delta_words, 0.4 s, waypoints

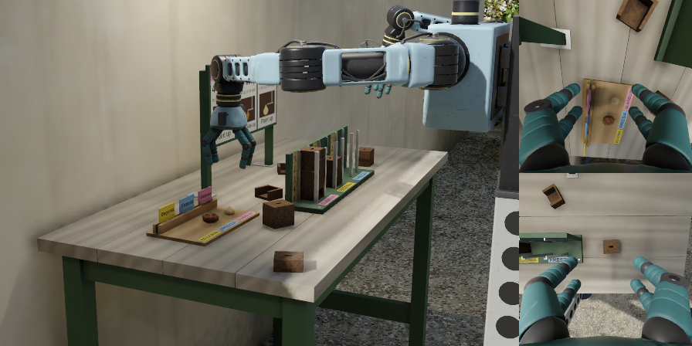R 358 258 2131, -24 97 11, 42 0 91, 74, tips 19 -45 131, 19 45 131, -19 45 131, -19 -45 131. L -74 374 1675, 0 100 0, 94 0 -34, 69, tips 19 43 131, 19 -42 131, -19 -43 131, -19 43 131. Base. Camera 498, 0 24 97, 100 0 0

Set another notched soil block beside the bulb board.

R down 1 away 2 open 1t500500500i500500500m500500500r500500500 L right 80 down 71 away 93 cw 27 open 1t500500500i500500500m500500500r500501500 B500500500
